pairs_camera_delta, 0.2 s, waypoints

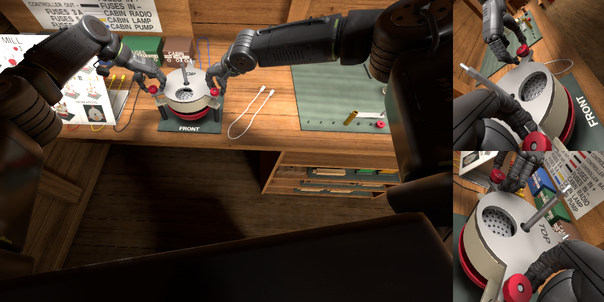R -30 -198 646, 1 49 87, -72 -60 35, 29, tips 12 20 104, 16 66 106, 5 58 105, -8 34 55, -18 33 50. L -239 -206 647, 0 50 87, -97 20 -12, 33, tips 13 -16 105, 20 -62 105, 5 -61 105, -8 -34 56, -18 -33 50. Base. Camera 1443, 0 -49 -87

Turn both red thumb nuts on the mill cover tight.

R: position x=-5 y=+4 z=-5 rotation rx=-0.2 ry=-1.0 rz=-0.7 grip=-6 thumb thumb_x=+0 thumb_y=+2 thumb_z=+0 index index_x=+4 index_y=-2 index_z=+0 middle middle_x=+0 middle_y=-5 middle_z=+0 ring ring_x=+0 ring_y=+0 ring_z=+0 little little_x=+0 little_y=+0 little_z=+0 | L: position x=+0 y=+1 z=-1 rotation rx=+0.1 ry=+0.1 rz=-0.1 grip=-2 thumb thumb_x=+0 thumb_y=-1 thumb_z=+0 index index_x=+0 index_y=-1 index_z=+0 middle middle_x=+0 middle_y=+0 middle_z=+0 little little_x=+0 little_y=+0 little_z=+0 | base forward=+0 left=+0 turn_left=+0.0
